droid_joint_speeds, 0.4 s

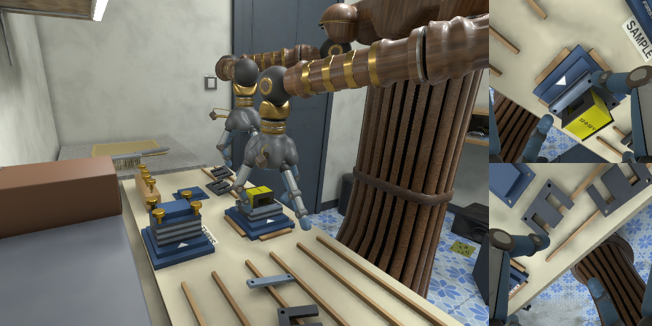R joints 42 83 -97 121 80 -88 -103, 558 -112 115, 0 0 -100, -100 -5 0, 89, tips 0 -54 179, 146 0 157, 0 54 179, -146 0 157. L joints 44 88 -103 112 84 -76 -108, 618 146 87, 1 -5 -100, 100 6 0, 88, tips 0 54 179, 146 0 158, 0 -54 179, -146 0 158. Torso joints 365. Camera 951 688 391, -42 -85 -31, -90 44 2

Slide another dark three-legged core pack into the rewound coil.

[0.00, 0.00, 0.00, 0.00, 0.00, 0.00, 0.00, 0.55, 0.000, 0.000, 0.000, 0.000, 0.000, 0.000, 0.000, 0.000, 0.000, 0.000, 0.000, 0.000, 0.04, 0.02, 0.04, -0.02, 0.06, -0.04, 0.04, 0.55, 0.000, 0.000, 0.000, 0.000, 0.000, 0.000, 0.000, 0.000, 0.000, 0.000, 0.000, 0.000, 0.000]
